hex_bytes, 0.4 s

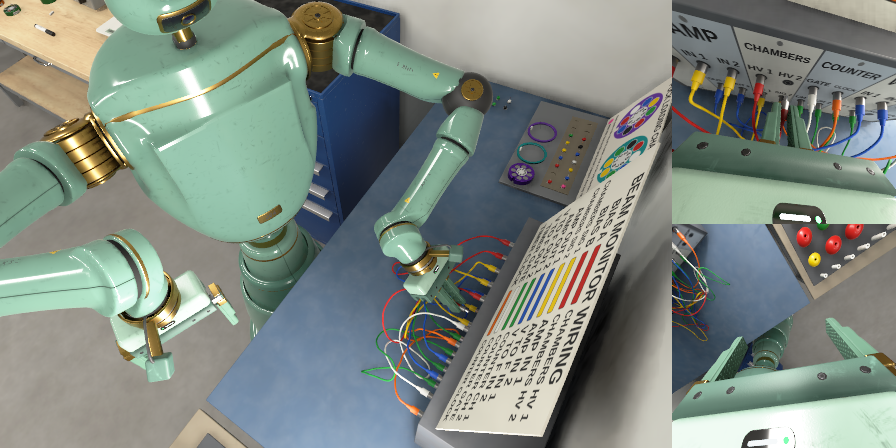R -273 588 215, 0 100 0, -83 0 -55, 110. L 152 863 371, 55 74 -38, -58 1 -82, 11. Base. Camera 993, -9 82 56, 99 11 0

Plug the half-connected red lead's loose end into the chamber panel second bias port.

8008008008008008000008C07E98948127FE7EDFFF800800800
